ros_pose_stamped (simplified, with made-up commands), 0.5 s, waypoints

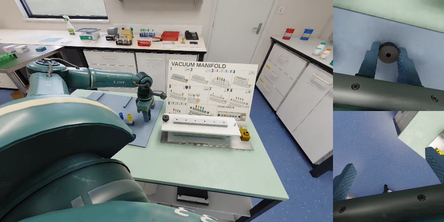R 397 -127 442, 0 0 -100, 0 100 0, 110. L 369 513 30, 0 0 -100, -82 -57 0, 29. Base. Head 47 40. Camera 87 63 512, 52 56 -64, 74 -68 0
right_pose: {position: {x: 0.3969, y: -0.1265, z: 0.4424}, orientation: {x: -0.001, y: -1.000, z: -0.001, w: 0.000}}
right_gripper: {position: 0.1100}
left_pose: {position: {x: 0.3692, y: 0.5125, z: 0.0302}, orientation: {x: -0.886, y: 0.464, z: 0.001, w: 0.000}}
left_gripper: {position: 0.0291}
base: {forward: 0.0000, left: 0.0000, turn_left: 0.000}
head: {pan: 0.827, tilt: 0.699}

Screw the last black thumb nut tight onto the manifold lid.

left_pose: {position: {x: 0.3705, y: 0.5112, z: 0.0461}, orientation: {x: -0.892, y: 0.453, z: 0.001, w: 0.000}}
left_gripper: {position: 0.0002}
base: {forward: -0.0001, left: 0.0000, turn_left: 0.000}
head: {pan: 0.825, tilt: 0.699}
